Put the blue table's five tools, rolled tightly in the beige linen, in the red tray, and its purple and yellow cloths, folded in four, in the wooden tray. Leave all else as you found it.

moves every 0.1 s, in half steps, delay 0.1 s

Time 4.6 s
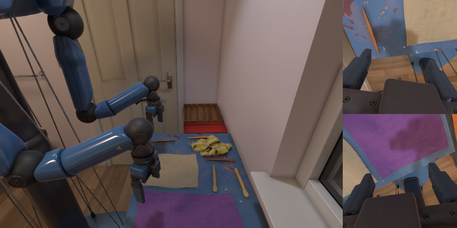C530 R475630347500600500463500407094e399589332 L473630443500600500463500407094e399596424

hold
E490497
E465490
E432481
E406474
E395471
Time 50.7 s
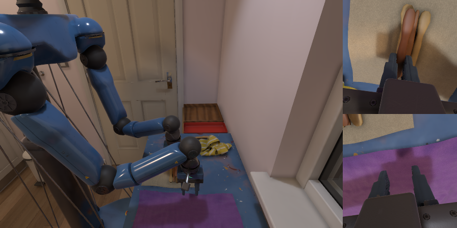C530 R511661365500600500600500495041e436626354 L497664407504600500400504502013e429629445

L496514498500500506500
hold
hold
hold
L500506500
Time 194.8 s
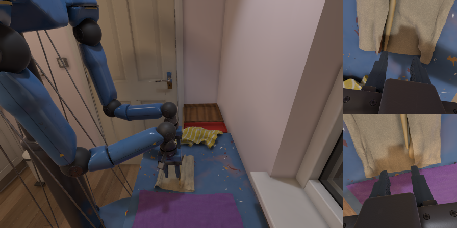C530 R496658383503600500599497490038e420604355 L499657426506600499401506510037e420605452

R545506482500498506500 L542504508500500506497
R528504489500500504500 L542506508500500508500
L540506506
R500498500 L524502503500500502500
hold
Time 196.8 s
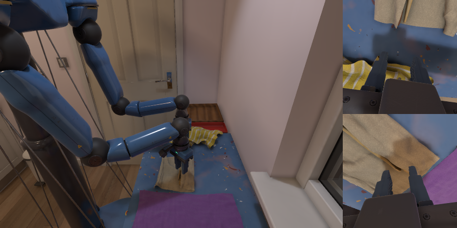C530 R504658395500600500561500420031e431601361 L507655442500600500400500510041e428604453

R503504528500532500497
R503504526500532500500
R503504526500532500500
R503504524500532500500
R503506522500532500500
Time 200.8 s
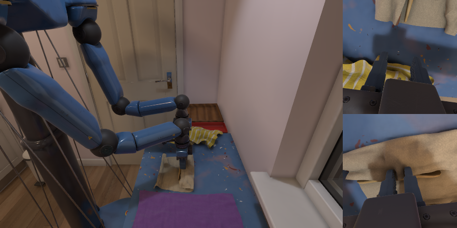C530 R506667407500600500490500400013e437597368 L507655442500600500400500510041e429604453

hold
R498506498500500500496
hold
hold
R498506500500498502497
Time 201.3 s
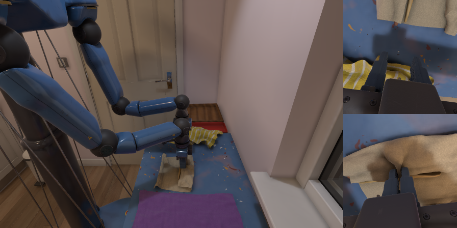C530 R506667407501600500490500400008e437597368 L507655442500600500400500510041e429604453

hold
hold
hold
R498506500500500500497
R498506500500500500504
R498506498500500500504
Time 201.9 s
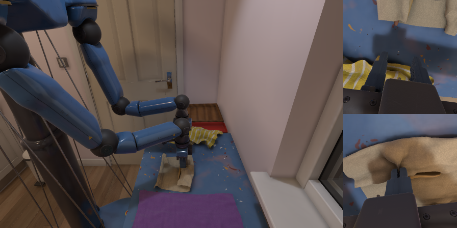C530 R506667407500600500491500400002e437597368 L507655442500600500400500510041e429604453

R498504498
R498502500
R496496500
R494492500
R496494500
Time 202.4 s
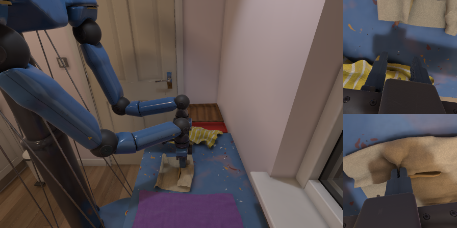C530 R505667407500600500491500400002e436598368 L508655442500600500400500510041e429604453

hold
hold
R492498500
R484498501
R482498501
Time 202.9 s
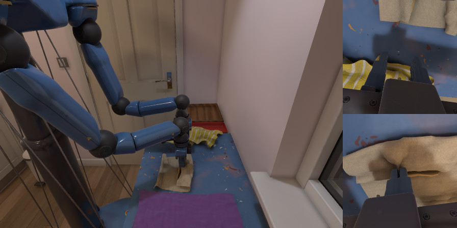C530 R504666407500600500491500400002e434598367 L508655442500600500400500510041e429604453

R482500501
R482500501
R484500501
R484502501
R484502503
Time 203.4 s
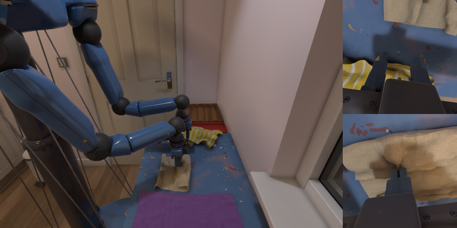C530 R499666408500600500491500400002e430600366 L507655442500600500400500510041e429604453

R486502503
R486506501
R486508501
R488508501
R492504500
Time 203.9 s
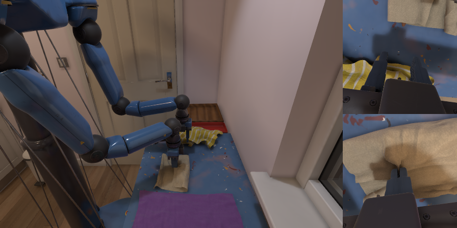C530 R495668408500600500491500400002e428601365 L507655442500600500400500510041e429604453

hold
hold
hold
R498502500500500492500
R496504500497500482500
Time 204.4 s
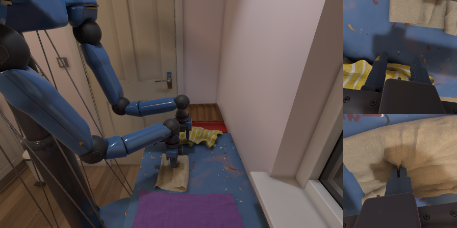C530 R495668408501600500491500400002e426602364 L507655442500600500400500510041e429604453

R494504500497500476500
R494502500499500476500
R494504500499500478500
R496504500497500478500
R496504500497500478500
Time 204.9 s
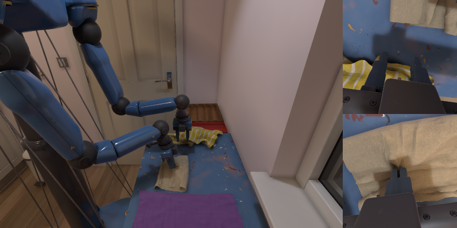C530 R493669408524597497490500400002e417604360 L507655442500600500400500510041e429604453

R496502500499500478500
R496502500499500486500
hold
hold
hold
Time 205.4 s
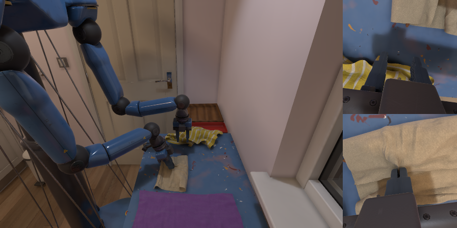C530 R492670408534594497490500400002e413605358 L507655442500600500400500510041e429604453

R500500500500500500510
R500498500500500500507
hold
hold
hold
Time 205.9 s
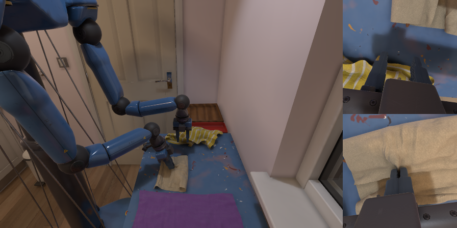C530 R492670408534594497490500400009e413605358 L507655442500600500400500510041e429604453

hold
R500500500500500500509
hold
hold
hold
R500500500500500500508
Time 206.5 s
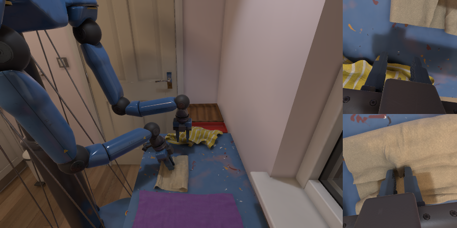C530 R492670408534594497490500400018e413605358 L507655442500600500400500510041e429604453

hold
hold
hold
R498494500500500504500
R496484500501500514500
R496478500503500522504
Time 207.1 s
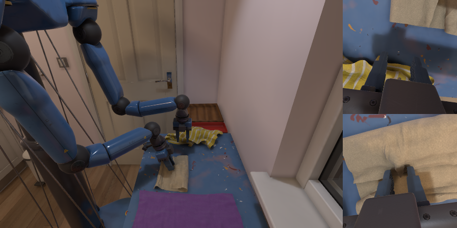C530 R492668408530595497490500400026e414605358 L507655442500600500400500510041e429604453

R498474500503500522500
R500478500501494518509
R500488500499480512500
R502494498496470506505
R502496498496466502500
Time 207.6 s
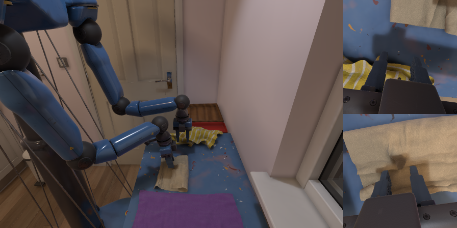C530 R492664408516599499504499400039e419604361 L508655442500600500400500510041e429604453

R502496498498466502504
R502498496498466504500
R504498494498466504504
R506498492496468502500
R504496492496468502504
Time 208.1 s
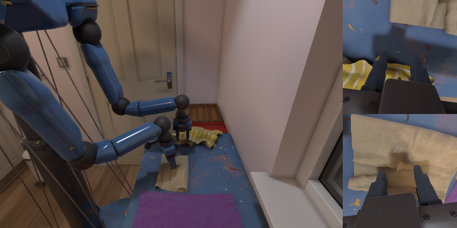C530 R493663407513599502536497407047e420604360 L507655442500600500400500510041e429604453

R504498492498468504500
R506498490498466504504
R506498490496466502500
R506498490496468502504 L498502494500500500506
R505498488498468504500 L495506480
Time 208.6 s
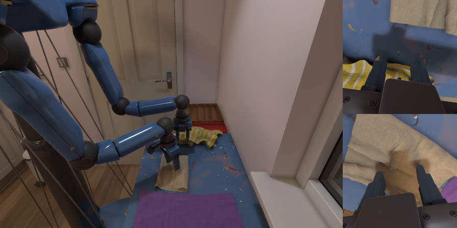C530 R494662404509600502564496423059e421604360 L507655442500600500400500510041e428604453

R507498486498466504505 L493510472500500500512
R507498486496466502500 L493510468
R507498486496468502504 L493510468500500500516
R507498484498468504500 L493510468
R507500484498466504504 L493510470500500500507
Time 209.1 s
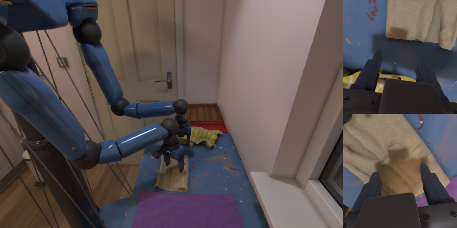C530 R496662400505600503585497448068e424603360 L505658433500600500400500510059e428604452

R507500482498466502500 L493510470
R507498482496468502504 L493510470500500500507
R509498482496468502500 L493510468
R509498480498466502504 L495510468498500500506
R509500478498466504500 L495510468
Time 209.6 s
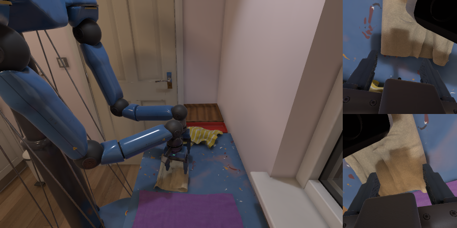C530 R499662394501600501598499482080e426603360 L503661424500600500400500510079e428604450

R507500482496474504500 L495508474
R504500492498488500500
hold
R500498502500500500500 L498498500
hold
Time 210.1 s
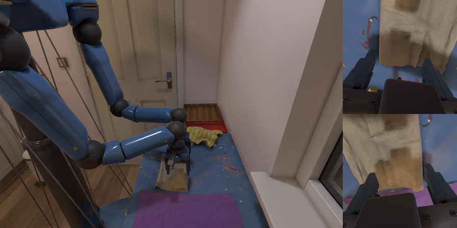C530 R500662392500600500600500491080e427602360 L503662421500600500400500510079e428604449

R500500500
hold
hold
L498500500
hold
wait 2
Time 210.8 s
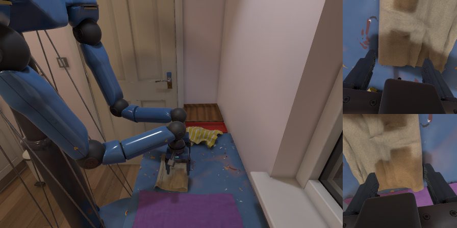C530 R500662392500600500600500491080e427602360 L503662421500600500400500510079e427604449

R506510500 L504510498500498500500
R512520499500498500497 L510520500
R514522499 L512522499
R512520499 L510520500500498500497
R508520500 L506518500
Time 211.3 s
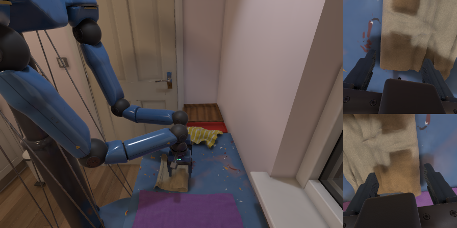C530 R503667392500600500600500492080e430601361 L505667421500600500400500508079e430603448

R504516500500498500500 L504516500
R502514500 L502514500
R500514500 L500514500
R500512500 L500512500
R500512498 L500512500
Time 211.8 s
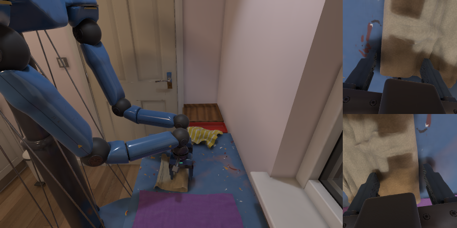C530 R503671392500600500600500492077e431601361 L505671421500600500400500508076e431603448

R500508500 L500508500
R500504500 L500506500
R498502500
hold
R500500500500500500496 L500498500500500500495
hold
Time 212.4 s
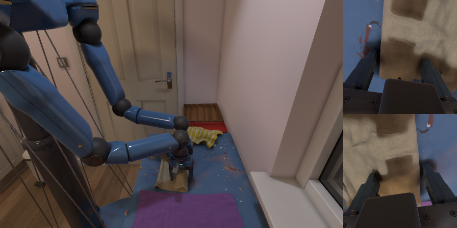C530 R503672392500600500600500492077e431601361 L505672421500600500400500508076e431603448

R500500500500500500496
R500500500 L500500500
R500500500500500500497
hold
R500500500500500500496 L500500500500500500495
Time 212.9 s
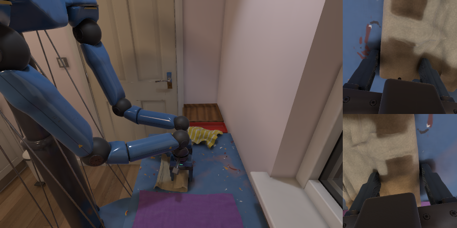C530 R503673392500600500600500492072e431601361 L505673421500600500400500508071e431603448

R502500500500500500496 L502500500
R502500500500500500496 L504500500500500500496
R504498500500500500496 L504500500
R506498500500500500496 L504498500500500500496
R506500500500500498496 L506498500
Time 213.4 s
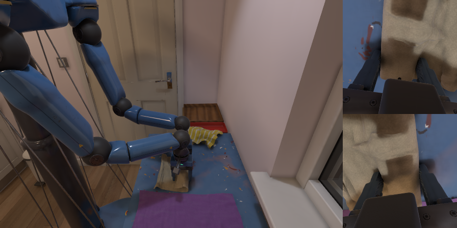C530 R504673392499600500600501492061e432600361 L506672421500600500400500508059e432602448

R506500500500500498496 L506500500500500500496
R506500500500500500496 L506500500
R506500500500500500496 L506500500500500498496
R506500500 L506500500
R504500500500500500496 L506500500500500500496
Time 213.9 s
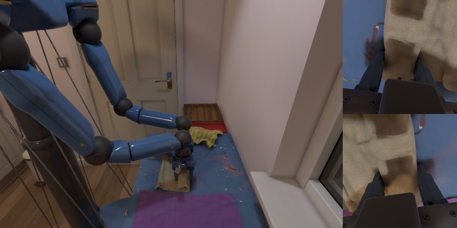C530 R506673392500600500600500492056e434600362 L508672421500600500400500508051e433602447

R504500500500500500505 L506500500
R506500500 L504500500500500500496
L504500500
R504500500 L504502500500500500496
hold
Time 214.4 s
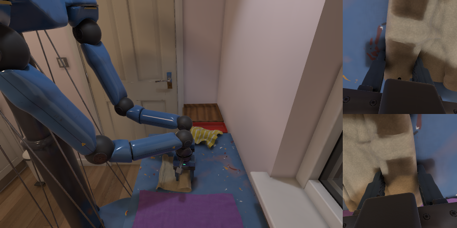C530 R507672392500600500600500492056e435599362 L510672421500600500400500507045e435601447

L500500500500502500496
hold
L498500500500502500496
R502500500 L498502500502502500505
hold
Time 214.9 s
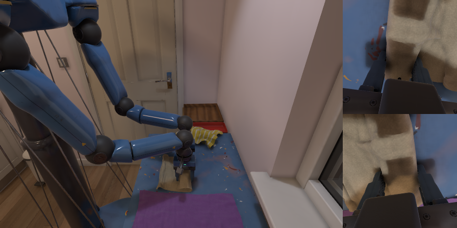C530 R507673392500600500600500492057e435599362 L510672421501600500400501507044e435601447

L498502500500502502500
hold
hold
hold
hold
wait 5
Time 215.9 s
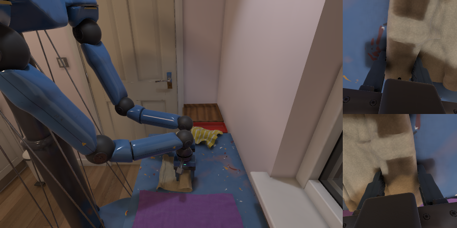C530 R507673392500600500600500492057e435599362 L510672421500600500400500507044e435601447

L500500500
hold
hold
hold
hold
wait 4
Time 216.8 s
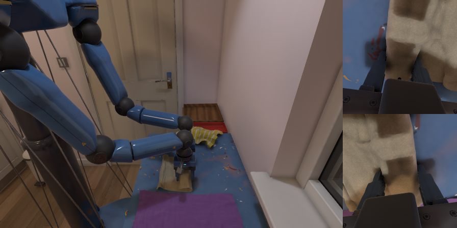C530 R507673392500600500600500492056e435599362 L510672421500600500400500507044e435601447

hold
hold
hold
hold
hold
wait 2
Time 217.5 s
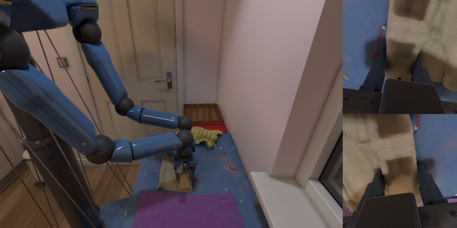C530 R507673392500600500600500492057e435599362 L510672421500600500400500507044e435601447

hold
hold
hold
hold
hold
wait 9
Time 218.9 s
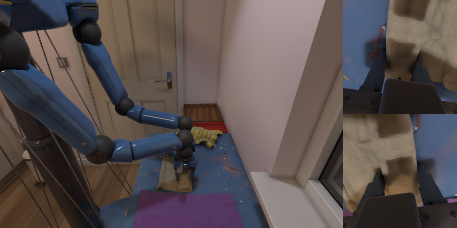C530 R507673392500600500600500492057e435599362 L510672421500600500400500507044e435601447

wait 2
R500498502500500498490 L498500500500502498490
R500498502500500494500 L498500500500502494500
R500498500500500492500 L498500500500502494500
R500496500502500494500 L498498500500502494500
R502498500500500494500 L498500500500502494490
